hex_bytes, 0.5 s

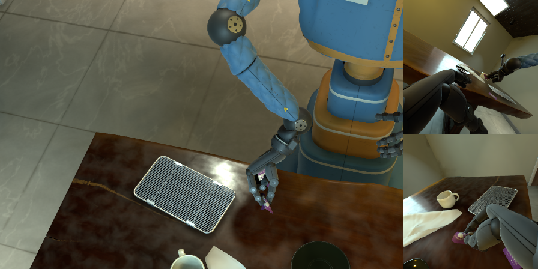R 40 1403 763, 7 69 -72, -98 19 9, 0, tips 16 37 124, 24 53 125, 6 44 72, -13 41 64. L 379 1438 982, -96 27 8, 13 19 97, 96, tips 17 13 122, 29 -106 123, 6 -107 125, -18 -107 121. Camera 2271, -7 82 57, 100 9 0

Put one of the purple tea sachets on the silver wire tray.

7AAD4F6E85CA87EA38FFF8008008008008008008008008008008008008008008017FF800800000800800800800800800800800800800800800
